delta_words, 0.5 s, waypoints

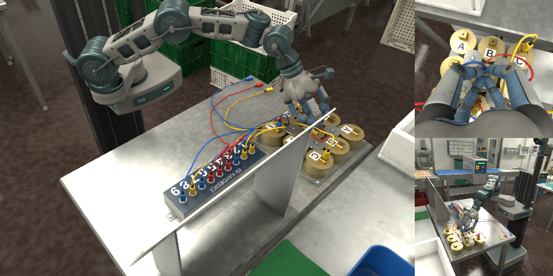R 315 627 702, 49 82 -31, -87 42 -26, 7, tips 0 -16 157, 21 0 159, 0 10 155, -9 0 155. Base. Camera 717, 0 71 71, 100 1 0

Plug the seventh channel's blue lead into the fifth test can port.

R left 4 down 6 away 2 tipaway 5 tipleft 9 close 7t500516492i472500485m500483490r515500491 B500500500
